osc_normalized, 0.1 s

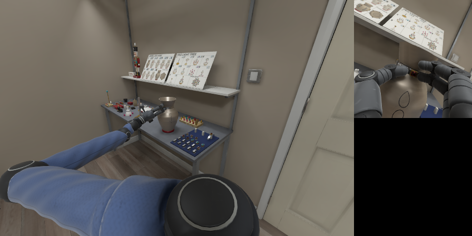R 490 -991 970, -43 -86 28, -78 51 37, 21, tips 0 -23 158, 15 20 160, -15 21 160. Base. Head -72 22. Camera 84 -93 1285, 28 -88 -38, -95 -31 0

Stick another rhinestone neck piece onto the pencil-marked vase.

[-0.009, 0.003, 0.000, 0.018, -0.005, 0.036, 0.72, 0.000, 0.000, 0.000, 0.000, 0.000, 0.000, 0.000, 0.000, 0.000, 0.000, 0.000, 0.000, 0.000, 0.000]
